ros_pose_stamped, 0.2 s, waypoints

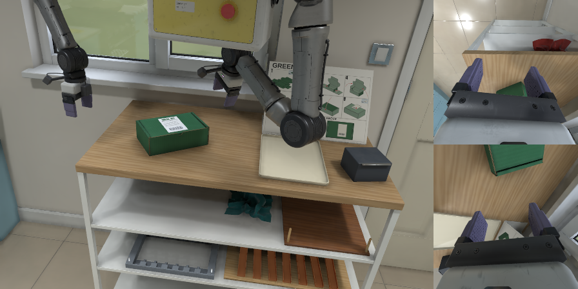R 196 1 210, 25 24 -94, 67 66 34, 80. L 31 480 137, 0 1 -100, 100 0 0, 80. Base. Camera -961 -282 659, 85 22 -48, 28 -96 6
right_pose: {position: {x: 0.1957, y: 0.0010, z: 0.2100}, orientation: {x: 0.380, y: 0.908, z: 0.160, w: 0.069}}
right_gripper: {position: 0.0799}
left_pose: {position: {x: 0.0309, y: 0.4803, z: 0.1372}, orientation: {x: -0.708, y: -0.706, z: -0.003, w: 0.001}}
left_gripper: {position: 0.0801}
base: {forward: 0.0000, left: 0.0000, turn_left: 0.000}

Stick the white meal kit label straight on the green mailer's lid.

finished: true
